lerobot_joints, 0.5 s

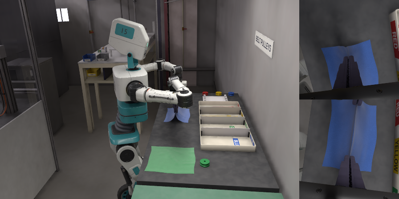R joints 92 46 -87 135 -93 75 23, 338 -77 76, 13 29 -95, 92 -39 0, 2. L joints 91 25 -85 108 -91 100 150, 406 82 76, 5 10 -99, 92 -40 1, 2. Torso joints 374. Base. Camera -165 -1775 844, 17 92 -36, 98 -20 -5
{"right_j1.pos": 91.9, "right_j2.pos": 46.1, "right_j3.pos": -86.7, "right_j4.pos": 134.8, "right_j5.pos": -93.1, "right_j6.pos": 75.4, "right_j7.pos": 22.9, "right_grip.pos": 2, "left_j1.pos": 91.5, "left_j2.pos": 24.5, "left_j3.pos": -85.3, "left_j4.pos": 108.2, "left_j5.pos": -90.8, "left_j6.pos": 99.8, "left_j7.pos": 149.8, "left_grip.pos": 2, "t1.pos": 374.1, "forward.pos": 0.0, "left.pos": 0.0, "turn_left.pos": 0.0}

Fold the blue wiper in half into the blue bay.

{"right_j1.pos": 100.0, "right_j2.pos": 45.9, "right_j3.pos": -79.9, "right_j4.pos": 131.9, "right_j5.pos": -81.0, "right_j6.pos": 80.4, "right_j7.pos": 24.1, "right_grip.pos": 4, "left_j1.pos": 104.4, "left_j2.pos": 23.1, "left_j3.pos": -87.5, "left_j4.pos": 104.2, "left_j5.pos": -81.4, "left_j6.pos": 99.3, "left_j7.pos": 145.5, "left_grip.pos": 4, "t1.pos": 373.5, "forward.pos": 0.0, "left.pos": 0.0, "turn_left.pos": 0.0}
